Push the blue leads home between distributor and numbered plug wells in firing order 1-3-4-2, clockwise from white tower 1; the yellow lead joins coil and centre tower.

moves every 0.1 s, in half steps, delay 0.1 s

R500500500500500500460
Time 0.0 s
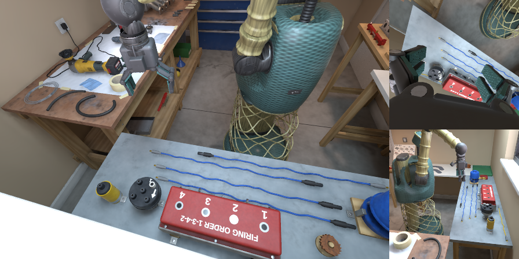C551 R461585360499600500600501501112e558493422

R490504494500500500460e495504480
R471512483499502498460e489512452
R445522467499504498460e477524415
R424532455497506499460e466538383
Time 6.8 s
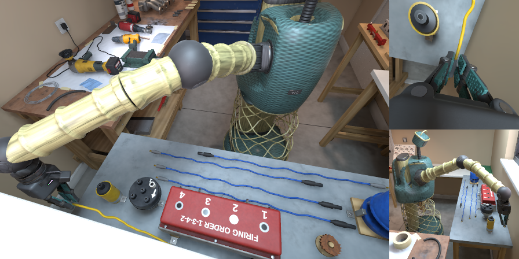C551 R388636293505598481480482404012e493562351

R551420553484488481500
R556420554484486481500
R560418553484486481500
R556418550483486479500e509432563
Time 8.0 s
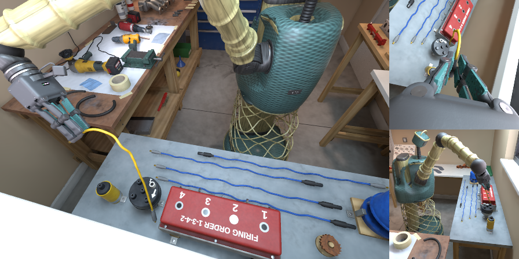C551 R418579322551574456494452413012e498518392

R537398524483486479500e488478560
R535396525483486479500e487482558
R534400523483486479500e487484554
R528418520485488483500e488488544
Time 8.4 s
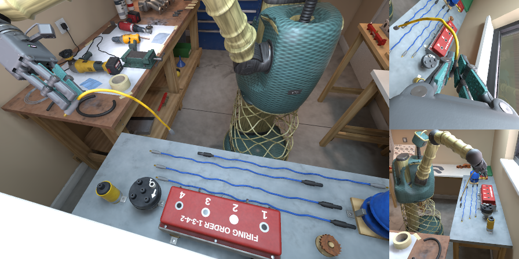C551 R426557328566559453495441419012e496512405

R520442512489492488500e493494530
R512470505
R505490502
hold
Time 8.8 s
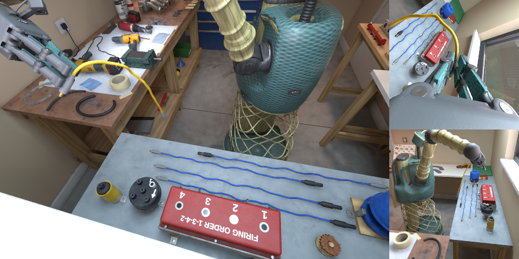C551 R429547330572551453495437423012e495510412

hold
hold
hold
hold
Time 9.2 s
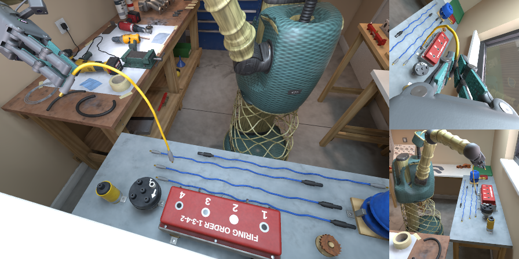C551 R429547330572551453495437423012e495510412

R504498500
hold
hold
hold
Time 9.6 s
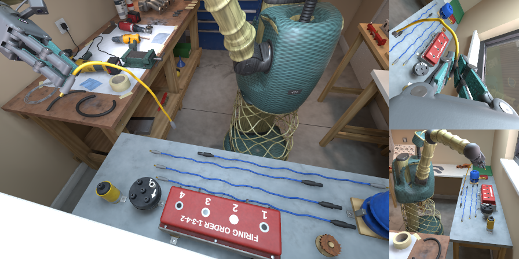C551 R430547330572551453495437423012e495510412

hold
hold
R502520499499502498500
R502548499500502496500
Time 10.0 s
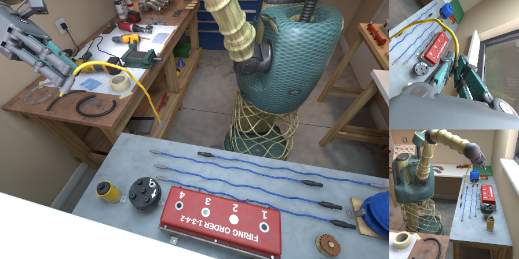C551 R430548330572551453494437423012e495510412

R500576500500504496500e495506494
R500596500500506496500e495508489
R503604501501508493500e489510488
R503604501501508493500e484514486
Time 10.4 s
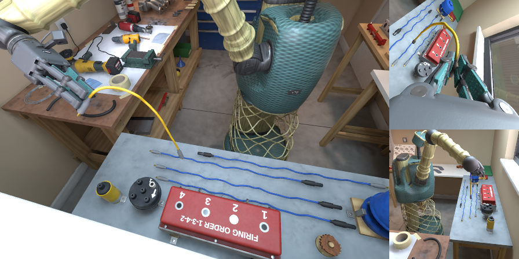C551 R430565330572548450489437423012e494511411

R500604500501506493500e479518486
R499600498501508493500e475522486
R495586494500512491500e473522487
R488568490500516487500
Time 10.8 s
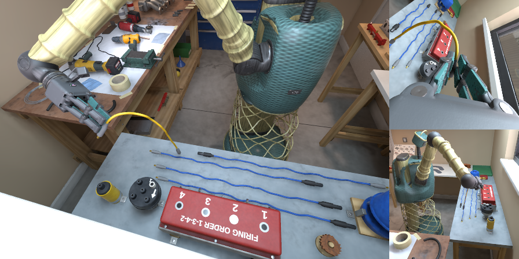C551 R429588329572543446480438424012e489515408

R485546488501520479500
R484534486501526475500
R484528486501528475500
R483526484499526476500
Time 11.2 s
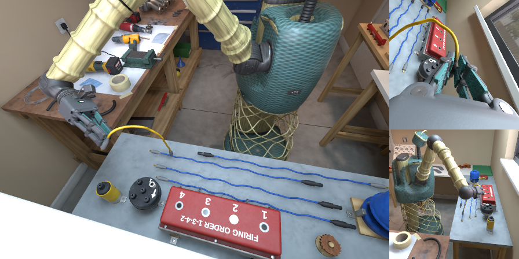C551 R425598326568532434459443429012e482520408

R483526484499526476500e479516499
R480526483501526475500e492516479
R479526481501526475500e499516467
R481528480499528476500e494516479
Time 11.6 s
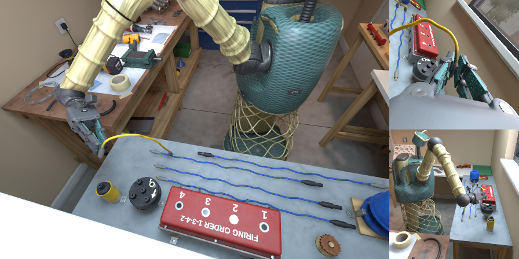C551 R420605322558519420433454441012e478524405

R480526483499528476500e486514498
R479526486500526473500e483512502
R480526483500526473500e492514484
R481530480501526475500e502514468
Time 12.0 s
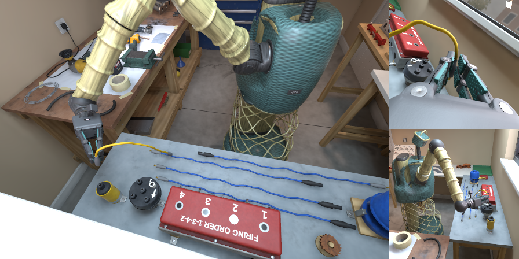C551 R416610319545509411417467454012e475527404

R481528480499526476500e500514478
R480526483499526476500e491510496
R479526486501528475500e488508504
R479528486501528475500e489506505
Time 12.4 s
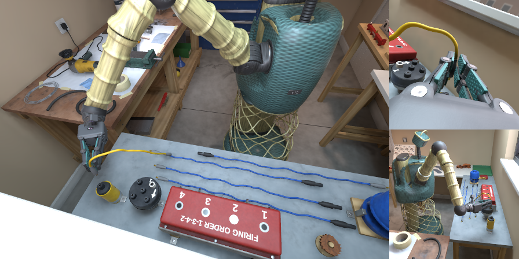C551 R410618314525502403404486475012e474530400

R483532484500524478500e487510505
R487534487499520480500e485514501
R492534493501512488500
R498532496
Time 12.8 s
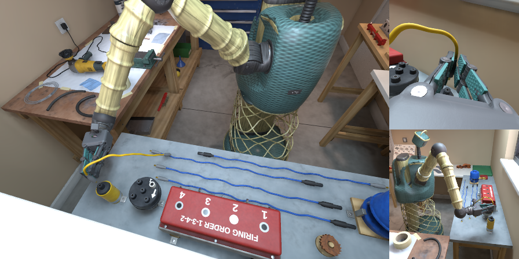C551 R407624311512498401401499488012e471533401

R500518500
R501504502500500500500
hold
hold
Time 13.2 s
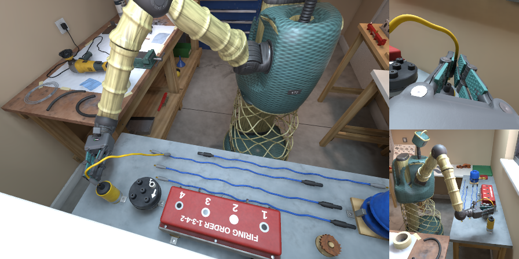C551 R407628311511499401401500489012e469535400

hold
hold
R503498501
hold
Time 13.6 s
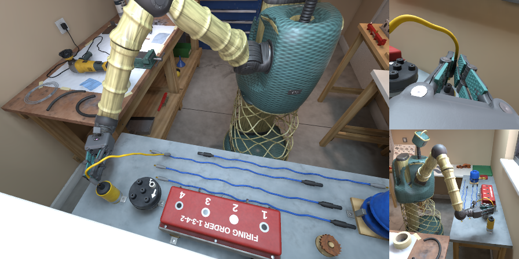C551 R407628311511499401401500489012e469535400

hold
hold
R497506504
R494516505498500501500
R495518503
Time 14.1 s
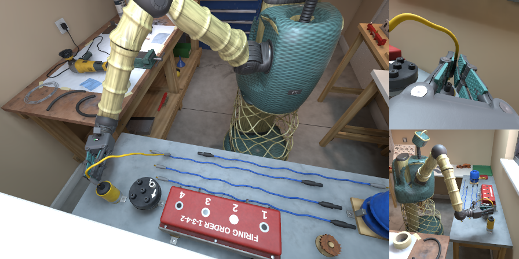C551 R407629311511499401401500489012e469535400

R498514501
R503510501
R504508500
R504508500e500506491
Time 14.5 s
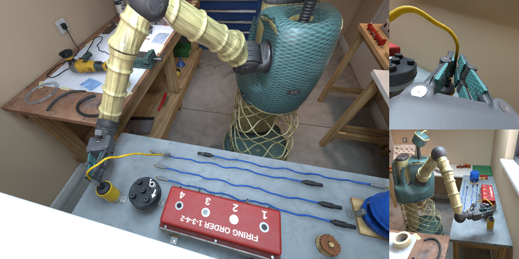C551 R406632312511498401401500489012e466538401

hold
hold
hold
hold
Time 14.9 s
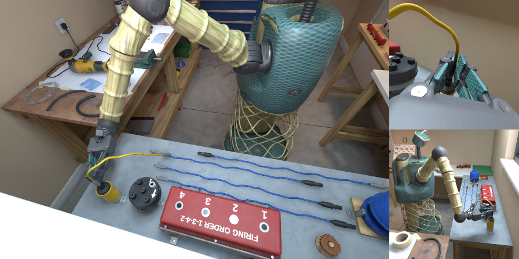C551 R406632312511498401401499489012e466539400

R501512497502500499500
R501522497504500498500
R501528497506500499500
R501532497
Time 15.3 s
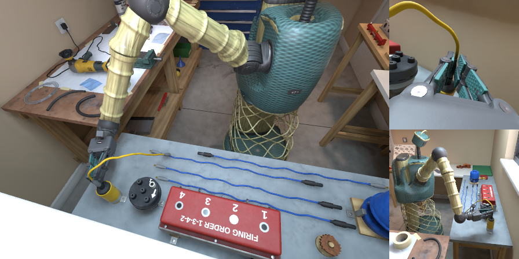C551 R406634312511498401401500489012e465540399

R501526497
R499522498
R499510498504500498500
R500498500500500500500e506494499
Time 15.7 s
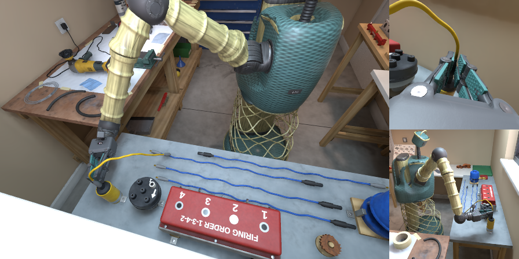C551 R406635312511498401401499489012e464540400

R500494500
R502494499
hold
hold
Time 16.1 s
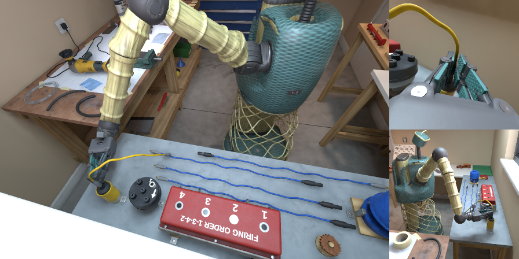C551 R406635312511498401401499489012e465539399

hold
hold
R502494499498500501510
R502494499498500501508
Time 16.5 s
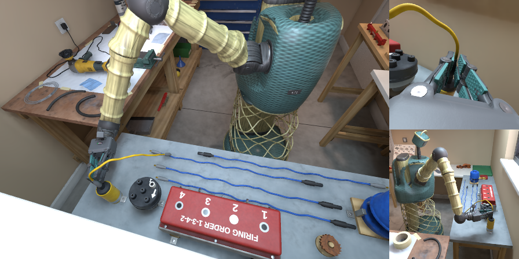C551 R406635312511498401401499489012e465539399

hold
hold
R500500513
R497498535
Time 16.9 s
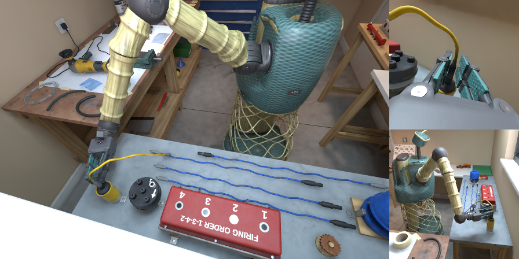C551 R406634312511498401401499489020e465539399

R494496555504506498516e505484518
R493494566508512494500e523470506
R497490566512520492500e550464475
R507490563515524490500e563460469
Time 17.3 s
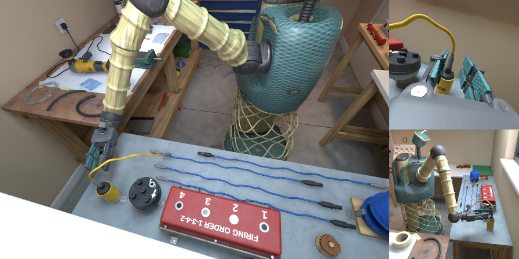C551 R403634326502503400400504498036e471533400

R525498563518526487500e561458483
R548508570519524484500e552458496
R567520571519518484500e544466498
R578530566517510485500e537480488
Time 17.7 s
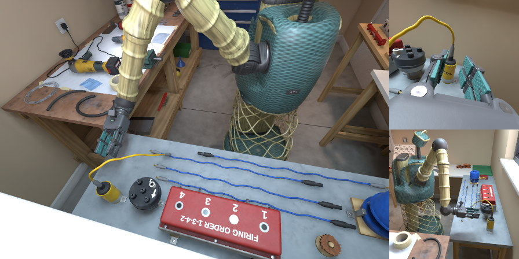C551 R412635341487517402402514516036e484523398

R577538564517504485500e541500453
R572542562516500483500e535506449
R571548561516494483500e521502474
R576542562514488484500e509500491
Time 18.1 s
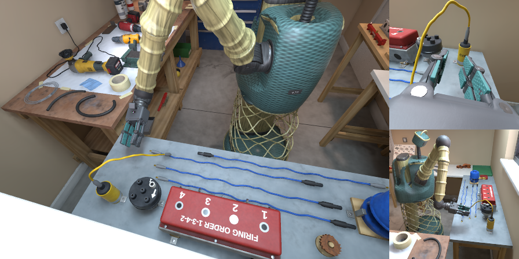C551 R427643352487528405404522519036e491522392

R583534563515484486500e505502493
R586534560518480487500e504506489
R578540544518478487500e501510484
R567548518516478487500e498518474
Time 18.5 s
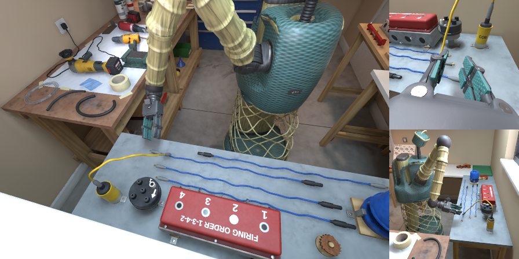C551 R444651366501540408405529511036e493522390

R552544492512480489500e498522470
R531532473508486494500e500518473
R514520475e502512481
R505508488e503504492
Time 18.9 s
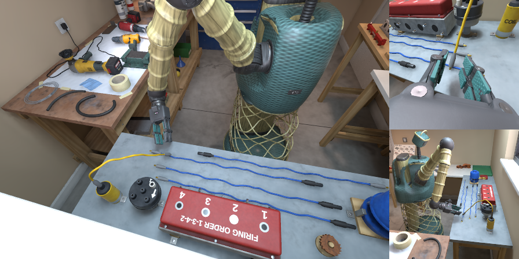C551 R453659363514546412406535503036e492526384

Re501500497
hold
hold
R502500499
hold
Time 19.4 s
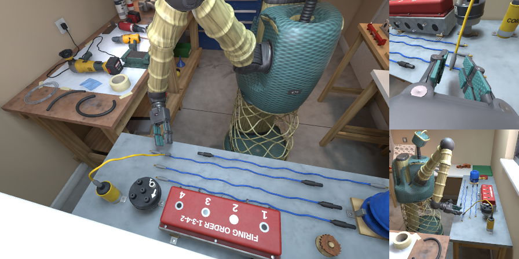C551 R453660362514546412406535503036e492527383

R500500500
R500500500
hold
hold
R504508487
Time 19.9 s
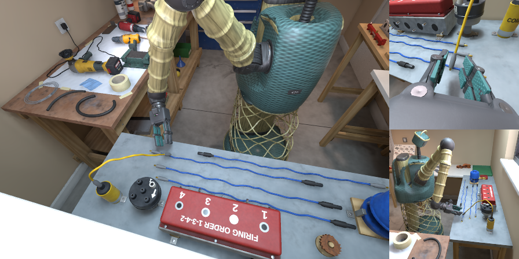C551 R453660362514546412406535503036e492527383

R507516474499498503500
R506520463497498504500
R507520461
R507516465e501512484
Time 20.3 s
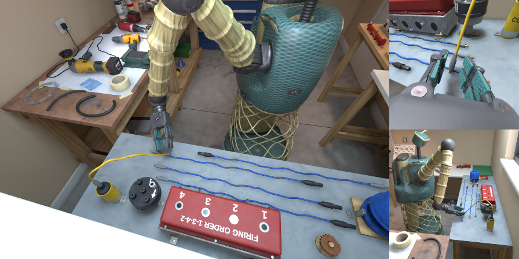C551 R454663357515545412406533501036e491529382

R505512475e504510485
R503506487
hold
hold
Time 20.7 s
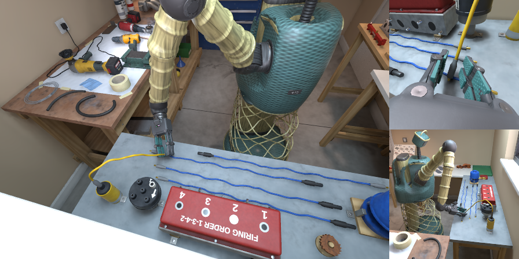C551 R455666351515545412406533501036e491531379

R503498501500500500464
hold
hold
hold
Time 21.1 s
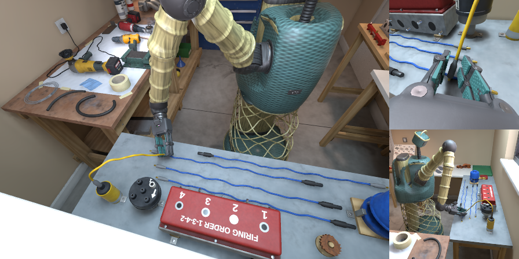C551 R455666351515545412406533501017e491531379

hold
hold
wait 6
R496482515
R496460527498500501500
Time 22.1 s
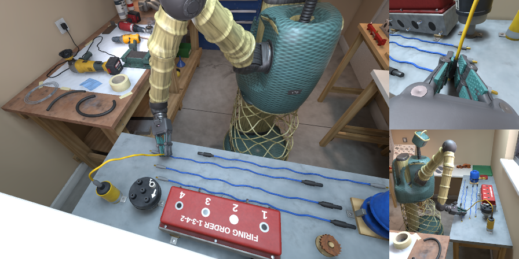C551 R455666352515545412406533501013e491531379

R501430515494502505500e539456525
R506410495488502508500e562444525
R512404471488504511500e573442526
R514406457485504510500e577446524
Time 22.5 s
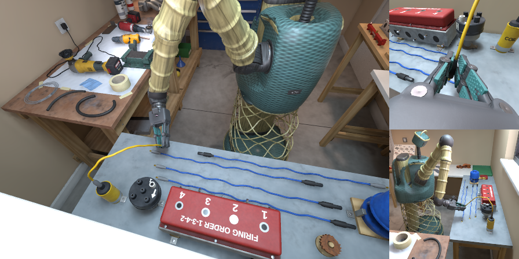C551 R455650353512541410404529501013e499522384

R512404449485504510500e578450526
R512406447484504513500e576456527
R509410442484504513500e569464521
R503416436483506511500e560474517
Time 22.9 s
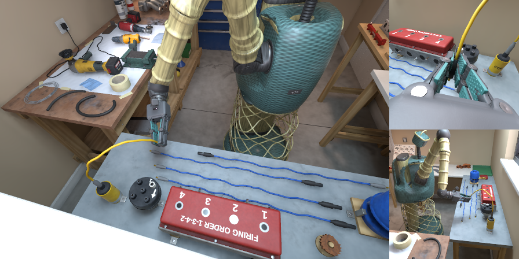C551 R458629342506531405402521501013e517511390

R494426427483506511500e548484507
R488434419484504513500e537494497
R481448413486504512500e520504486
R472462409487504509500e505512475
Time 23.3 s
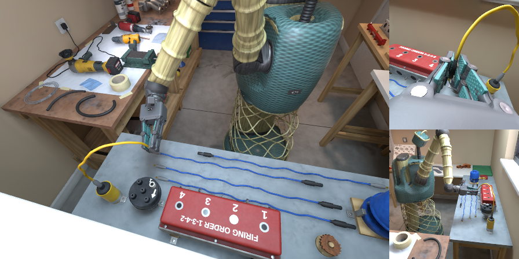C551 R455612323500519402401512503013e529507390

R465476403487504509500e491522464
R460486402488504511500e481530458
R459500404486506512500e471538452
R462516412485506510500e463546445
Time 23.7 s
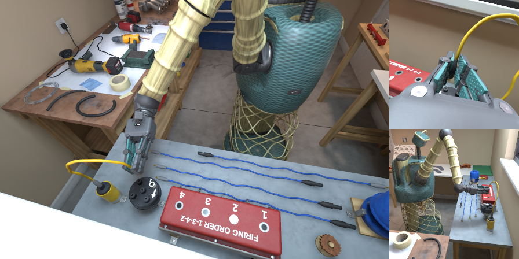C551 R448608304497511401400506504013e528511384

R473548442488504508500e456552444
R487578479492504506500e450554449
R500582522494502505500e453544465
R510566551495502503500e461530481
